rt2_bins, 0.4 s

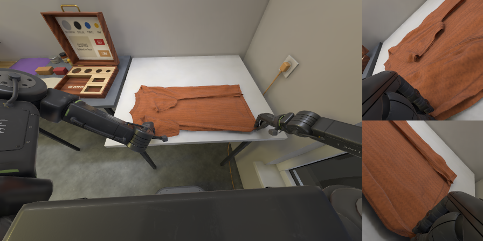R 412 -399 807, 0 0 -100, 99 14 0, 0, tips 13 31 106, 17 44 106, 3 43 106, -11 39 102, -23 40 92. L 404 120 795, 4 1 -100, -99 -12 -4, 0, tips 13 -31 106, 19 -43 106, 4 -42 106, -10 -38 102, -23 -40 92. Base. Head -3 56. Camera 123 -5 1326, 56 -3 -83, -5 -100 0

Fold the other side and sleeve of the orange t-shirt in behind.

0 128 128 128 128 128 128 255 128 128 128 128 128 128 128 128 128 128 128 128 128 128 128 129 128 145 128 131 126 255 128 128 128 128 128 128 128 128 128 128 128 128 128 128 128 128 128 128 128 128
